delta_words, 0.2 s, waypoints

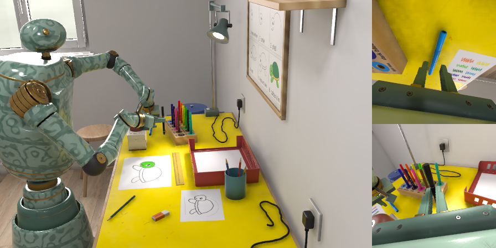R -138 611 1731, 70 26 67, 69 0 -72, 9. L -221 730 1999, -1 90 43, -100 0 -1, 27. Base. Camera 769, -2 35 94, 100 4 0

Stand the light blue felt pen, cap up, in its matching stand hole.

R right 0 close 9 L down 18 away 9 tipaway 0 B500500500
